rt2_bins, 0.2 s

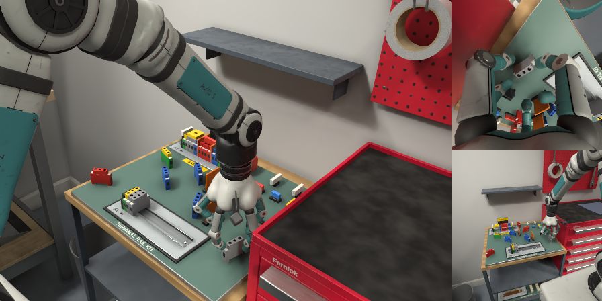R 542 -40 72, 0 0 -100, 28 96 0, 50, tips 0 -45 147, 35 -11 147, 16 22 108, -16 22 108, -35 -11 146. Base. Camera 4 -411 650, 70 51 -50, 61 -80 3

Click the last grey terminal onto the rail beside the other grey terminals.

0 128 127 124 128 128 128 174 128 128 128 128 128 128 128 128 128 128 128 128 128 128 128 128 128 128
